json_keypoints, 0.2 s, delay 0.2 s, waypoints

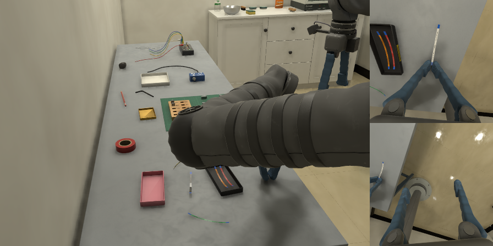R 584 -168 984, 0 0 -100, 33 -95 0, 124. L 504 110 818, 0 0 -100, -32 -95 0, 3. Camera -91 629 1353, 81 -38 -44, -44 -90 -3
{"right": {"points": [583.6, -167.9, 1104.0, 560.2, -99.8, 984.0, 607.2, -235.9, 984.0]}, "left": {"points": [503.9, 110.3, 938.4, 500.3, 99.3, 818.4, 507.5, 120.9, 818.4]}}

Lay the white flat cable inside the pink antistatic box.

{"left": {"points": [504.1, 110.2, 971.7, 500.8, 100.7, 851.8, 507.1, 119.7, 851.7]}}
